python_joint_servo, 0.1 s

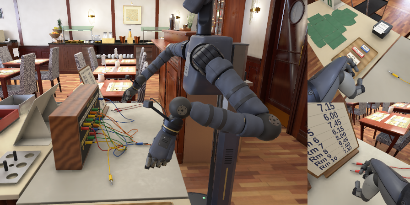R joints 77 77 -120 89 -150 22 -40, 515 -510 91, 40 43 -81, 46 -86 -23, 11, tips 18 29 106, 17 66 108, 6 44 75, -10 40 66, -22 39 60. L joints -43 36 46 133 50 -83 81, 301 446 189, 26 -50 -82, -31 -85 42, 11, tips 18 -29 107, 18 -66 107, 6 -43 74, -10 -41 66, -21 -39 60. Torso joints 789. Camera 294 1161 635, -1 -95 -31, -100 0 1
right.servo_j([1.341, 1.347, -2.103, 1.557, -2.613, 0.388, -0.706])
right.gripper.move(0.011)
right.move_thumb(0.018, 0.029, 0.106)
right.move_index(0.017, 0.066, 0.108)
right.move_middle(0.006, 0.044, 0.075)
right.move_ring(-0.010, 0.040, 0.066)
right.move_little(-0.022, 0.039, 0.060)
left.servo_j([-0.756, 0.634, 0.807, 2.317, 0.868, -1.440, 1.415])
left.gripper.move(0.011)
left.move_thumb(0.018, -0.029, 0.107)
left.move_index(0.018, -0.066, 0.107)
left.move_middle(0.006, -0.043, 0.074)
left.move_ring(-0.010, -0.041, 0.066)
left.move_little(-0.021, -0.039, 0.060)
torso.move(0.789)

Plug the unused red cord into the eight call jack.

right.servo_j([1.162, 1.324, -1.964, 1.406, -2.748, 0.272, -0.738])
right.move_thumb(0.018, 0.028, 0.107)
right.move_little(-0.021, 0.039, 0.059)
left.servo_j([-0.756, 0.633, 0.806, 2.317, 0.867, -1.439, 1.415])
left.move_index(0.018, -0.065, 0.107)
